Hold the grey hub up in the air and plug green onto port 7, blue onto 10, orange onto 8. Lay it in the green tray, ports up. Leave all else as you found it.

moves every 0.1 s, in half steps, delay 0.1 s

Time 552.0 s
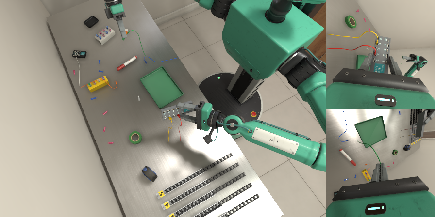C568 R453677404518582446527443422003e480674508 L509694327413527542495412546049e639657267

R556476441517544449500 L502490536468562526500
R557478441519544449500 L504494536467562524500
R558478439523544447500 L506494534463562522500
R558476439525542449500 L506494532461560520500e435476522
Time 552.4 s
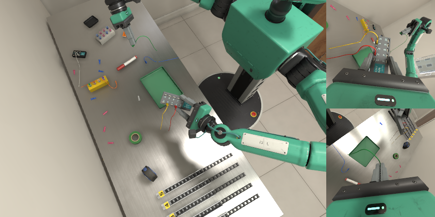C568 R465673391532579448479452415003e477668498 L509692335436524573537427557049e629649271

R558476437527542451500 L504494530461558516500e432474528
R558476437529542452500 L504496528463554512500e432468536
R556478441527536457500 L504496526467544508500e440474533
R549482451524530465500 L505496520474534506500e455492519
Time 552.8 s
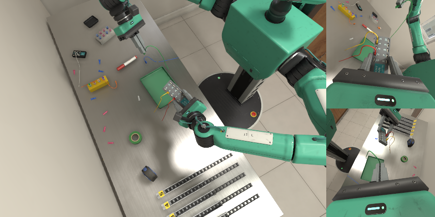C568 R478668375546575452437489423003e475661484 L510691342469544585571452551049e613640279

R538486462518522473500 L503498510486520503500e472504506
R526488473511514483500
R515494487507506490500
R506496496502502496500
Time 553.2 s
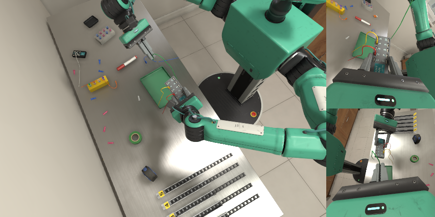C568 R484665368552572454427509432003e475658479 L510691344479551583578457546049e610640279

R502498502
L502496502
hold
hold
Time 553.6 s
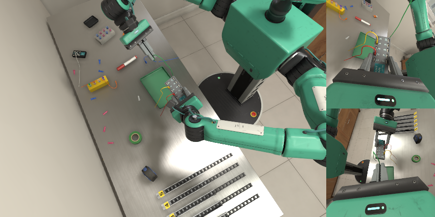C568 R485665368553571454427511433003e475658478 L510691344479551583578457546049e610640279

hold
R504500502
hold
hold
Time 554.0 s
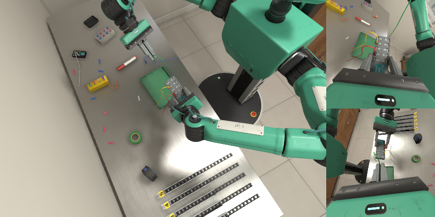C568 R485665368553571454427511433003e475658479 L510691344479551583578457546049e610640279

hold
hold
hold
hold
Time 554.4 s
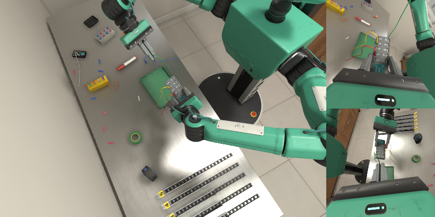C568 R485665368553571454427511433003e475658479 L510691344479551583578457546049e610640279

hold
hold
hold
hold
R498498504505512484500
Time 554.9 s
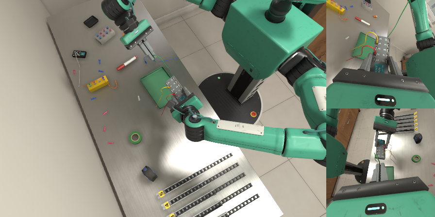C568 R485665368553571454427511433003e475658479 L510691344479551583578457546049e610640279

R493498510512524465500
R489500511519528453500
R491500512521528447500
R491498510523528445500
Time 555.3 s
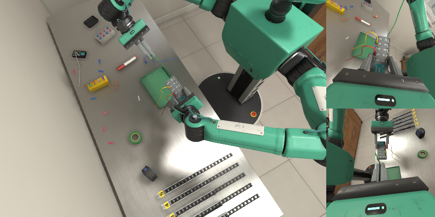C568 R483665369561563451423532445003e474661481 L510691344479551583578457546049e610640279

R491496512525526447500
R491498512523520451500
R491500510520516459500
R496498506511508477500
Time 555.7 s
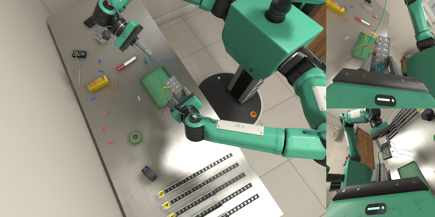C568 R481666371573546449434568468003e474665484 L510691344479551583578457546049e610640279

R502498502
hold
hold
hold
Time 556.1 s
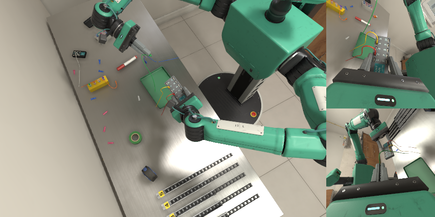C568 R480666372575540448441576474003e474666484 L510691344479551583578457546049e610640279

hold
hold
hold
hold
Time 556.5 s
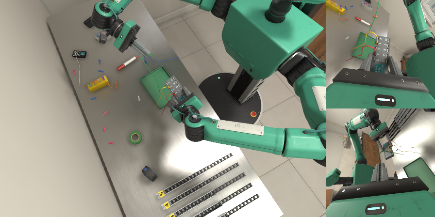C568 R480666372575541448441576474003e474666484 L510691344479551583578457546049e610640279

hold
hold
hold
hold
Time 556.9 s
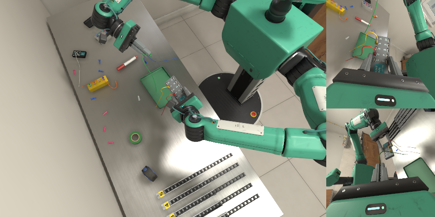C568 R480666372575541448441576474003e474666484 L510691344479551583578457546049e610640279

hold
hold
hold
hold
